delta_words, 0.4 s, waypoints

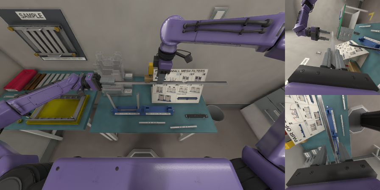R 88 346 347, -5 100 0, -5 0 -100, 40. L -157 379 349, 100 0 0, 0 100 0, 14. Base. Head 0 55. Camera 1449, 0 82 57, 100 0 0

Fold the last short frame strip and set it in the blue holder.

R right 60 up 20 near 10 tipnear 2 cw 14 tipleft 14 L right 1 up 1 near 1 tipleft 1 close 14 B500500500 E500500
